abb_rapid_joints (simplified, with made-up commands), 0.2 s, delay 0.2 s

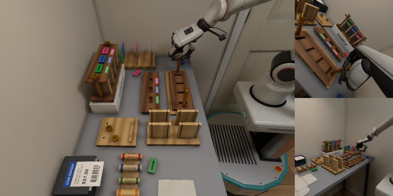R joints 24 -11 131 36 33 -87, 529 -121 104, 13 -15 -98, 95 30 8, 1, tips 24 49 154, 26 78 157, 9 64 89, -14 61 79, -31 59 72. Torso joints 377. Base. Camera 610 645 620, 9 -67 -73, -100 -9 -3
MoveAbsJ [24.4,-11.3,130.9,35.7,33.3,-87.1], v10, fine, tool0;
g_MoveTo 0.6;
Set_thumb [24.4,49.2,154.4];
Set_index [26.3,78.1,157.2];
Set_middle [9.1,64.0,88.7];
Set_ring [-14.2,61.3,79.4];
Set_little [-31.5,59.4,72.0];
Set_torso [376.7];
Set_base [0.0,0.0,0.0];

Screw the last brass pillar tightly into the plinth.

MoveAbsJ [19.3,-14.1,133.7,20.0,22.5,-55.3], v400, fine, tool0;
g_MoveTo 0.0;
Set_thumb [26.4,60.6,149.5];
Set_index [28.3,66.6,151.1];
Set_middle [9.1,64.0,88.6];
Set_ring [-14.6,61.0,79.4];
Set_little [-31.0,59.4,71.9];
Set_base [0.1,0.0,0.0];
